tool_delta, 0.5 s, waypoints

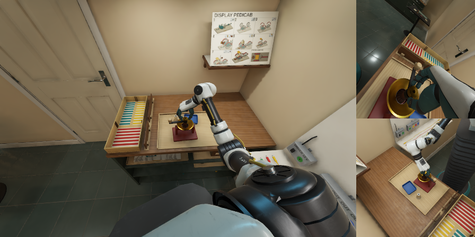R 44 548 496, 0 100 0, -100 0 4, 30, tips 16 24 124, 24 68 125, 6 69 125, -9 40 58, -22 40 52. Camera 1551, 0 74 67, 100 0 0

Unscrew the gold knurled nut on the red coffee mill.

R502499500499500622502t500499500i500501500m500501500r499501506l500499505
